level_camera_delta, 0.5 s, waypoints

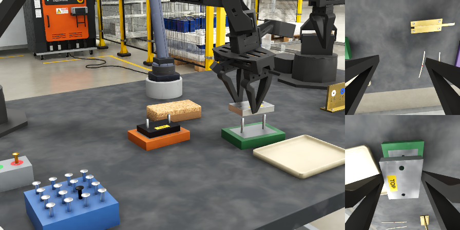R 139 225 746, 19 98 8, -40 1 92, 50. L 349 130 872, 3 100 3, 92 -4 40, 66. Camera 1102, 0 31 95, 100 1 0

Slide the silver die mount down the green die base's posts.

R509506506501499500496 L501500500500499499500
